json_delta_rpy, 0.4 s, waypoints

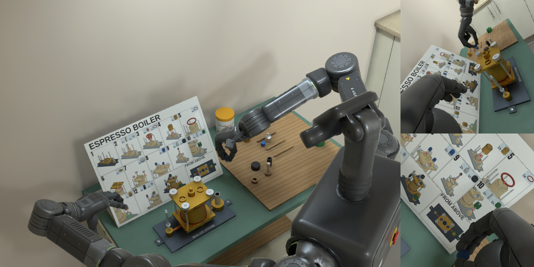R 487 -256 138, 0 -1 -100, 99 -13 0, 8, tips 16 34 124, 24 55 125, 7 59 126, -10 42 59, -22 41 54. L 596 193 209, -4 -28 -96, 10 95 -28, 96, tips 15 12 123, 21 -106 124, 4 -106 125, -13 -107 122, -28 -104 102. Base. Camera -147 727 1281, 45 -60 -66, -83 -56 -6

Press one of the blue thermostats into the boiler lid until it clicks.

{"right": {"position": {"x": 10.8, "y": 145.1, "z": 53.4}, "rotation": {"roll": -0.2, "pitch": 0.2, "yaw": 3.4}, "grip": 0.00, "thumb": {"thumb_x": 0.6, "thumb_y": 6.6, "thumb_z": -1.8}, "index": {"index_x": -0.6, "index_y": -2.3, "index_z": -0.7}, "middle": {"middle_x": -0.4, "middle_y": -3.7, "middle_z": -1.1}, "ring": {"ring_x": -0.1, "ring_y": 0.2, "ring_z": -0.4}, "little": {"little_x": 0.4, "little_y": 0.1, "little_z": -0.1}}, "left": {"position": {"x": 0.1, "y": 0.4, "z": -0.3}}}
